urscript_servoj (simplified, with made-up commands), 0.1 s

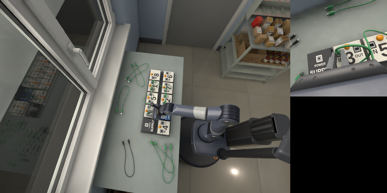R joints 8 19 94 8 33 -14, 573 -55 849, 58 0 -82, 0 -100 0, 15. Torso joints 277. Base. Camera 559 245 1935, 5 -38 -93, -99 -13 -1
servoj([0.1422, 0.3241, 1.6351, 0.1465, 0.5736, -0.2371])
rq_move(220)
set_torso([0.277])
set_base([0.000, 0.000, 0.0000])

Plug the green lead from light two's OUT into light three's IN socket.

servoj([0.1413, 0.3329, 1.6498, 0.1512, 0.5497, -0.2422])
rq_move(255)
